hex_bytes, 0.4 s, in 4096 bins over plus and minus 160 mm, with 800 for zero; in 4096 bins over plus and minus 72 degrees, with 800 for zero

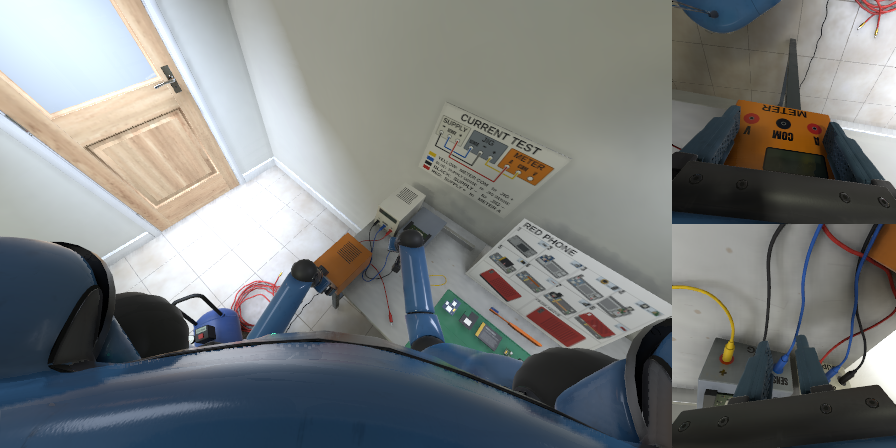R 250 838 397, 7 94 32, -98 0 20, 28. L -51 842 261, 18 97 17, -70 0 71, 94. Base. Camera 906, 0 85 53, 100 0 0

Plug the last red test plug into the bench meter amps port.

A7283D7346B08423D7B2C65E80B86C8008008000007F8805802
